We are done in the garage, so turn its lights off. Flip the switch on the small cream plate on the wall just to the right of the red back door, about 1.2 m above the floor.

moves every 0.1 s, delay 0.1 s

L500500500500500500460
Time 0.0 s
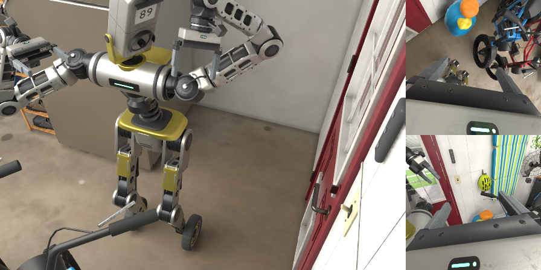C544 R393644467576507436436489424110e323706503 L495650463485590459410471468110e553647509

L506503493499498499460
L516507481498496496460
L524510470498494494460e503504497
L530512464497492493460e502503500
L533512462496490492465e500501504
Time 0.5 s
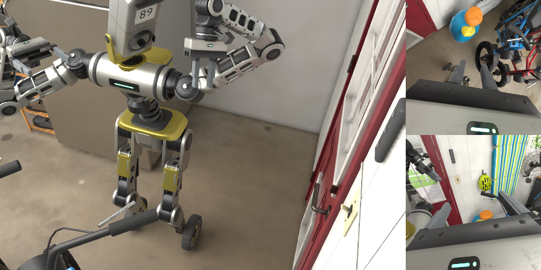C544 R393644467576507436436489424110e323706503 L505654452496589456411476461024e555649508

L534512462496490492500e499499504
L535512462496490492500e500500498
L535512462496490492500
L536512463496491492500
L536511463495490491500
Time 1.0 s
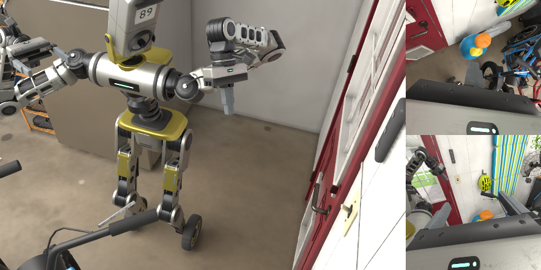C544 R393644467576507436436489424110e323706503 L524661431517586451416486447000e555650506

L536511463495490491500
L536511464495490491500
L537510464495490491500
L538510464495490491500
L538510465495490490500e500500481
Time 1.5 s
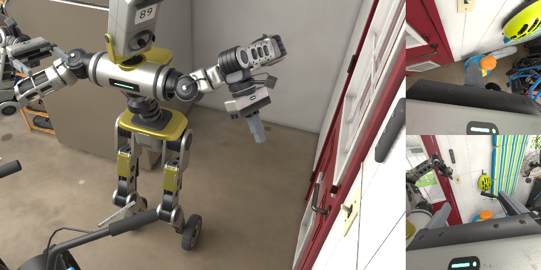C544 R393644467576507436436489424110e323706503 L544667411540577450426494433000e555649498

L538510465495489490500e501504478
L538510465494489490500
L538510466494489490500
L537509468494490490500
L535508470494490491500
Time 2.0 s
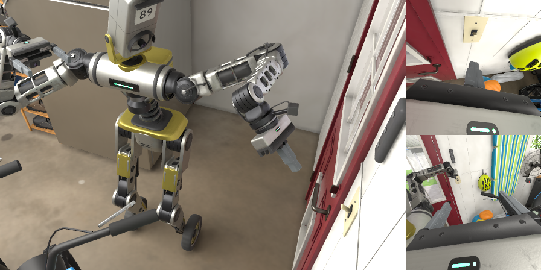C544 R393644467576507436436489424110e323706503 L565673393563563454441500419000e554649485

L530507474495491492500
L523506480496493493500
L514503487496496495500
L506501495
hold
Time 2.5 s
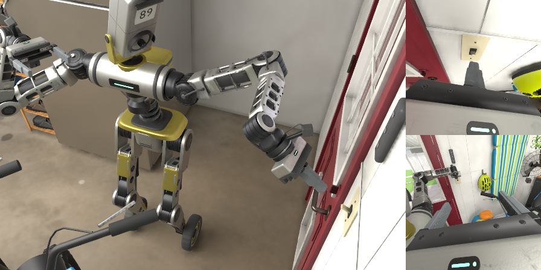C544 R393644467576507436436489424110e323706503 L576675383574553457450500414000e552650477

hold
L501500499
L511501494
L520503489500499501500
L525505486
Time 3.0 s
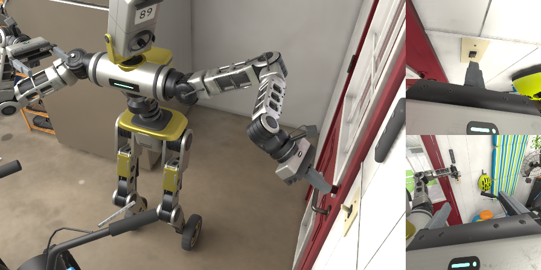C544 R393644467576507436436489424110e323706503 L581676381574553458450500413000e552651475

L525506486
L518507490
L510509494
L505511497
L501512499
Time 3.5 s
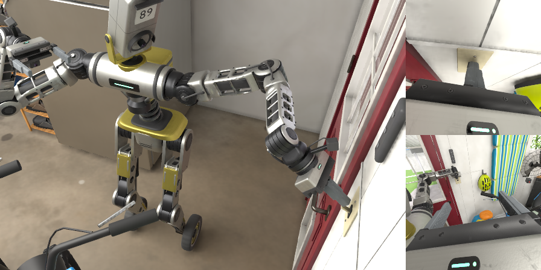C544 R393644467576507436436489424110e323706503 L589680376573553458451500413000e552654471

L499512500
L500510499
L501506499
hold
hold
